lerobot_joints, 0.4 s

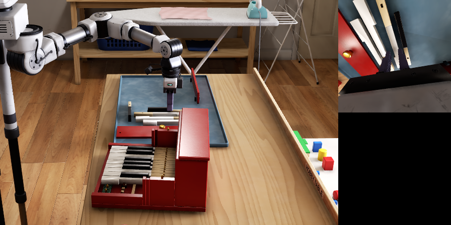R joints -51 99 92 100 82 86 -44, 753 4 52, 0 0 -100, 9 100 0, 20. Torso joints 600. Base. Camera 654 -1842 843, 5 91 -40, 100 -5 1
{"j1.pos": -50.8, "j2.pos": 98.8, "j3.pos": 92.4, "j4.pos": 100.4, "j5.pos": 81.6, "j6.pos": 86.1, "j7.pos": -43.9, "grip.pos": 18, "t1.pos": 600.3, "forward.pos": 0.0, "left.pos": 0.0, "turn_left.pos": 0.0}

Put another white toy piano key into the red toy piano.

{"j1.pos": -52.1, "j2.pos": 98.2, "j3.pos": 91.7, "j4.pos": 102.6, "j5.pos": 82.0, "j6.pos": 86.8, "j7.pos": -44.5, "grip.pos": 18, "t1.pos": 600.5, "forward.pos": 0.0, "left.pos": 0.0, "turn_left.pos": 0.0}
